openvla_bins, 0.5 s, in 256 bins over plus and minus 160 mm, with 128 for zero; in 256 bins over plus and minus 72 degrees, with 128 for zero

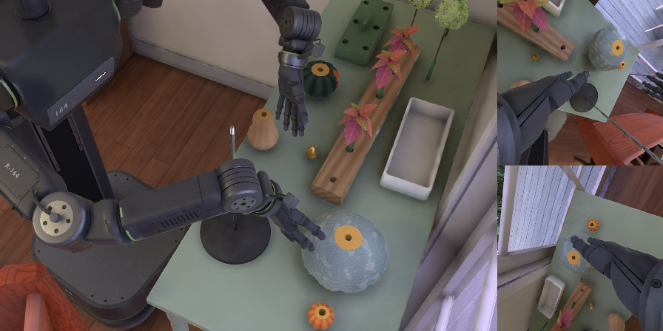R 126 75 1033, 78 -27 57, -3 88 47, 39, tips 58 73 73, 28 120 81, 5 129 85, -20 124 78, -41 104 69. L 60 -102 1182, -56 80 -22, -44 -51 -74, 41, tips 58 -73 73, 28 -121 80, 5 -132 82, -19 -123 80, -41 -103 71. Base. Camera 1179, 0 -58 -82

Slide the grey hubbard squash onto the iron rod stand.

112 143 157 128 128 128 125 128 128 128 128 128 128 128 128 128 128 128 128 128 128 128 166 176 131 112 126 144 127 128 128 128 128 128 128 128 128 128 128 128 128 128 128 128 128 128 128
